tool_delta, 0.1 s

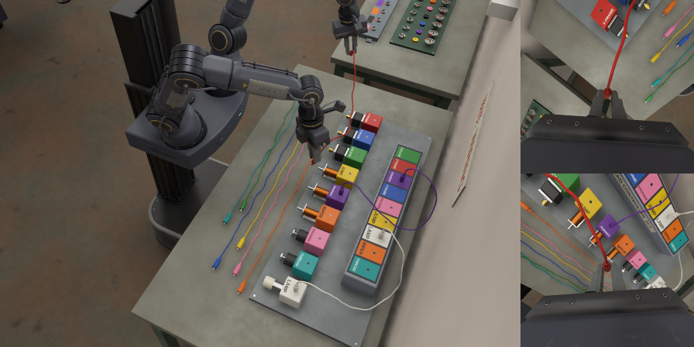R 160 1032 840, 15 97 -18, 41 -22 -88, 13. L 325 1032 1329, 20 98 -4, -97 19 -12, 13. Base. Camera 1262, 0 80 60, 100 0 0

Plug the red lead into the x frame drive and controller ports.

R545522499500513512487 L522478499500513490487 B500500500
